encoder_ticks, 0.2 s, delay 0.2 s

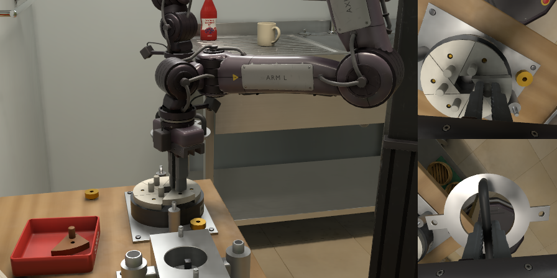R joints 73 12 -102 86 -73 -16 -16, 408 1 140, 0 0 -100, 0 -100 0, 11. L joints -23 2 -9 112 53 -87 12, 309 240 78, 0 0 -100, -83 55 0, 10. Torso joints 859. Base. Camera -77 1098 490, 33 -89 -32, -94 -35 0
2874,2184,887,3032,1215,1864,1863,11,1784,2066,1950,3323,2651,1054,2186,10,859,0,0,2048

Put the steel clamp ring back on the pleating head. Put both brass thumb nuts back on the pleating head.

2875,2185,888,3034,1213,1864,1864,0,1787,2038,1967,3302,2639,1078,2173,0,859,0,0,2048
